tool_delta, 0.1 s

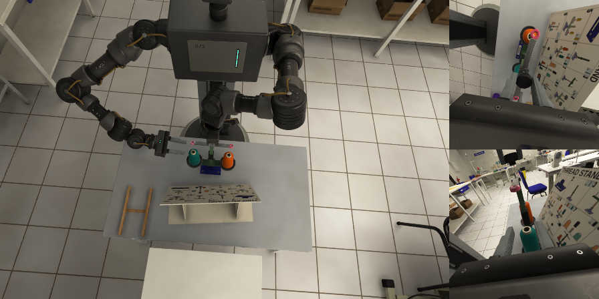R -134 1148 502, 96 28 -7, -7 0 -100, 42. L -1 1037 491, -2 100 0, -2 0 -100, 30. Base. Camera 1388, 4 92 40, 100 -5 0

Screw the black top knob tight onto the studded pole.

R500500501500500500500 L497498504500500500494 B500500500
